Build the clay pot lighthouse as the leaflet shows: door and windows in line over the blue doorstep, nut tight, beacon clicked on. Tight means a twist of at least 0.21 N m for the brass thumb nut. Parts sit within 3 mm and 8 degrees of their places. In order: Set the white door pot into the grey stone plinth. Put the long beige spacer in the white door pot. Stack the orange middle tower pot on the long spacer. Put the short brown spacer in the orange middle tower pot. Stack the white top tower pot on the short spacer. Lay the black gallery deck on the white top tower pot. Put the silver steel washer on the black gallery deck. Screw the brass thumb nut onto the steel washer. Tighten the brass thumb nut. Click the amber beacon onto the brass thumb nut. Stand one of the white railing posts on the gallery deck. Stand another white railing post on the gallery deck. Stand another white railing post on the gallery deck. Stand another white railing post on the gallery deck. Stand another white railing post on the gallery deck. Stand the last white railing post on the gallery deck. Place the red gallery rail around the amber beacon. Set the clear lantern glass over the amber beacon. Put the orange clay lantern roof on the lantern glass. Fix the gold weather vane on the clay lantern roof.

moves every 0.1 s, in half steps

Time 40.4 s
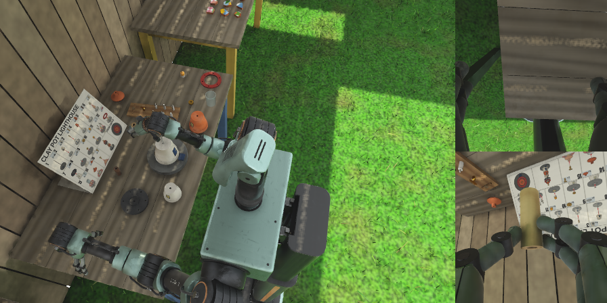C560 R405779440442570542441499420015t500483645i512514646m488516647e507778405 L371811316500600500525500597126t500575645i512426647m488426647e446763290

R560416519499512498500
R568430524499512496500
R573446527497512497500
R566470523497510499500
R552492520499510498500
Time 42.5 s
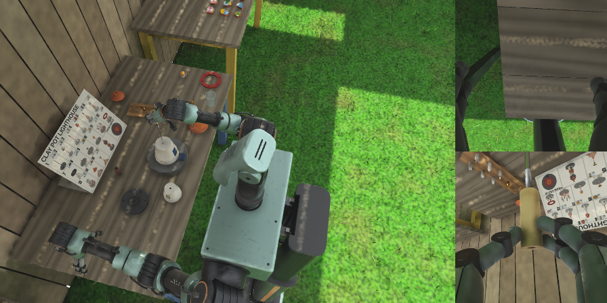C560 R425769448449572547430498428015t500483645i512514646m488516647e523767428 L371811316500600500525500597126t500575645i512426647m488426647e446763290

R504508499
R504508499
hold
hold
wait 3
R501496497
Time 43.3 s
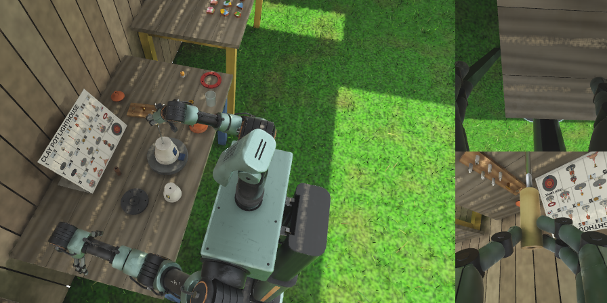C560 R426771448449572548430498428015t500483645i512514646m488516647e524768428 L371811316500600500525500597126t500575645i512426647m488426647e446763290

hold
hold
R503516497
R503536497i500493498m500487495
R501560497
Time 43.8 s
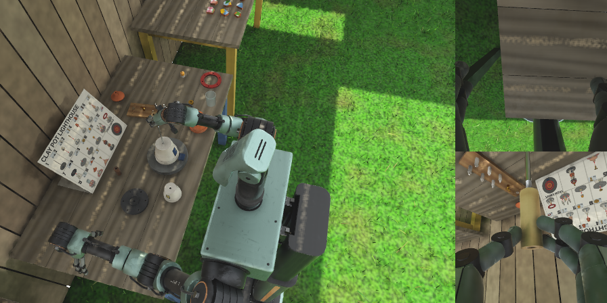C560 R426775448449572547430498428015t500483645i512514646m488516647e526769426 L371811316500600500525500597126t500575645i512426647m488426647e446763290

R502578499
R504592499
R503596497
R501598497
R501592497
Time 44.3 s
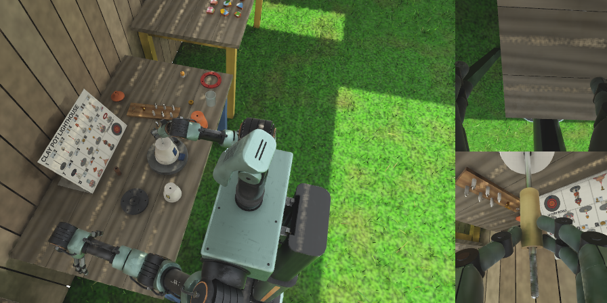C560 R426800448450572548430499428015t500483645i512514647m488516647e532777413 L371811316500600500525500597126t500575645i512426647m488426647e446763290

R501574497500500500500
R503558497
R502536499
R502524499
hold
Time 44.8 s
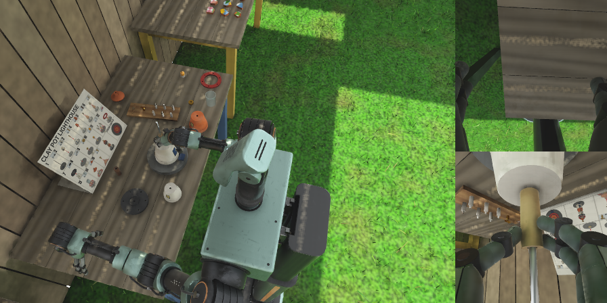C560 R426814448450572548430499428015t500483645i512514647m488516647e533779406 L371811316500600500525500597126t500575645i512426647m488426647e446763290

hold
R504500499
hold
Rt500509497i500494498m500490496
Rt500503499i500498499m500497499
Rt500499500i500501500m500501500
Rt500498500i500502500m500502500
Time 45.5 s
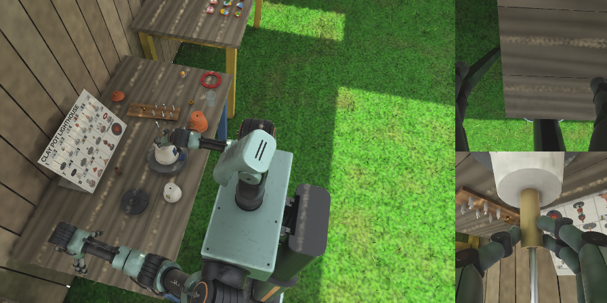C560 R426815448449572548430499428017t500482645i512515647m488517647e533779406 L371811316500600500525500597126t500575645i512426647m488426647e446763290

Rt500497500i500503500m500503500
Rt500496500i500505500m500504500
Rt500493500i500509500m500507500
Rt500495500
Ri500505500m500504500
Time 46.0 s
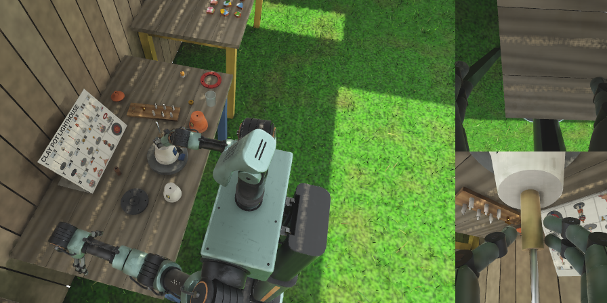C560 R426815448450572547430499428029t500476645i512521647m488522647e534779406 L371811316500600500525500597126t500575645i512426647m488426647e446763290

hold
R503494497
R511484490
R521470482t500496500i500504500m500503500
R531458474500504500500t500488500i500512500m500512500
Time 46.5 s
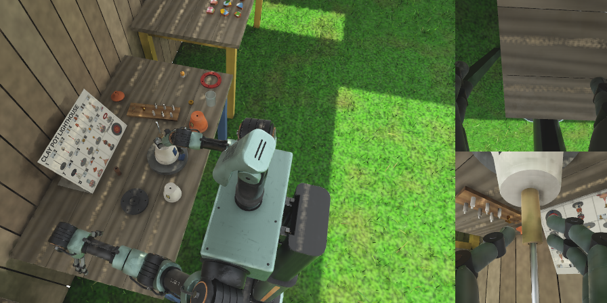C560 R428812446450572547430499428034t500474645i512525647m488525647e536779406 L371811316500600500525500597126t500575645i512426647m488426647e446763290

R541454472499508498500t500480500i500520500m500520500
R559466487496518495500t500475500i500525500m500525499
R576482511493530492500
R574500539490534491500m500511499
R563514564488534491500
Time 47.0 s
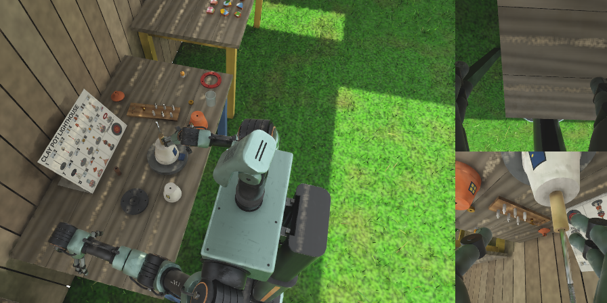C560 R442805444461576552419499441085t500448646i512550647m488550647e544774413 L371811316500600500525500597126t500575645i512426647m488426647e446763290

R547526583487534492500
R534532594487534492500
R524536598487534492500
R521536594487534494500
R521534588488534496500
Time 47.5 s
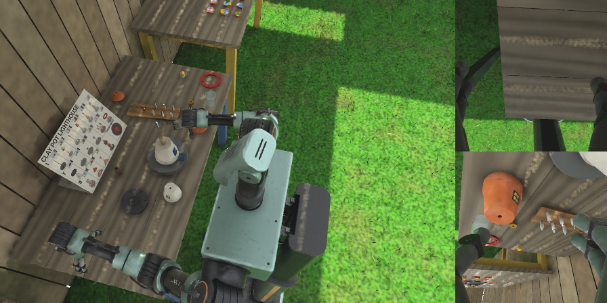C560 R453814468483584551405499469090t500446646i512553647m488553646e542762432 L371811316500600500525500597126t500575645i512426647m488426647e446763290

R525532582488534496500
R528532571489532498500
R527534556489532500500
R521536541491528499500
R516536528493522498500
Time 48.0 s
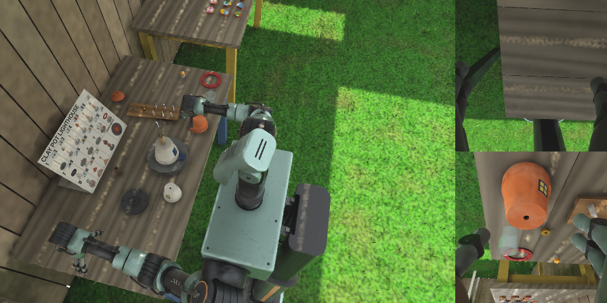C560 R461826489501590543400500502090t500446646i512553647m488553646e534760435 L371811316500600500525500597126t500575645i512426647m488426647e446763290

R511530517496514499500
R505520509498506501500
R503508501500502500500
R502500499
hold
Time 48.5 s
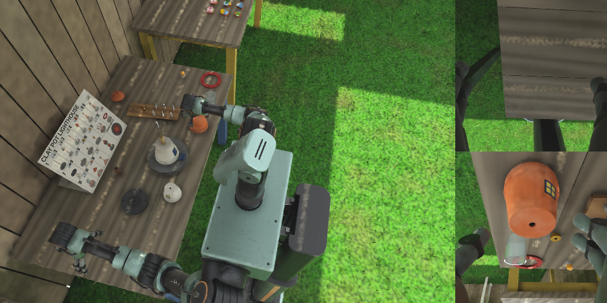C560 R462831492504592540400501509090t500446646i512553647m488553646e531762434 L371811316500600500525500597126t500575645i512426647m488426647e446763290

hold
R502514506
R502534516501500502500
R501548521
R504550522
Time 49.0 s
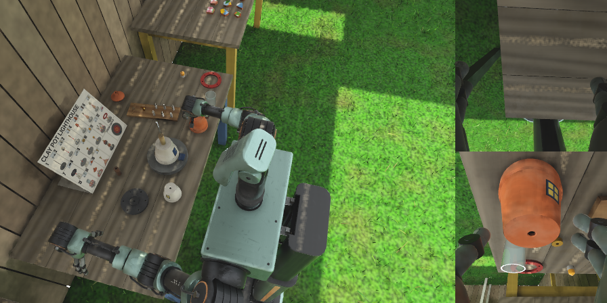C560 R462839496504592540400500509090t500446646i512553647m488553646e527764432 L371811316500600500525500597126t500575645i512426647m488426647e446763290

R504542516
R501524510
R501508504
hold
hold
Rt500507500i500497500m500495500
